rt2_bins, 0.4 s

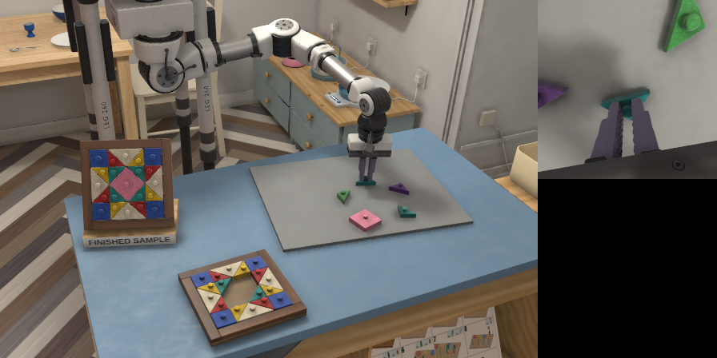R 596 458 37, -1 0 -100, -36 -93 0, 12. Base. Camera 1786 -343 936, -77 33 -54, 39 92 1

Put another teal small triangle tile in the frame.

0 129 126 141 128 128 128 255 128 128 128
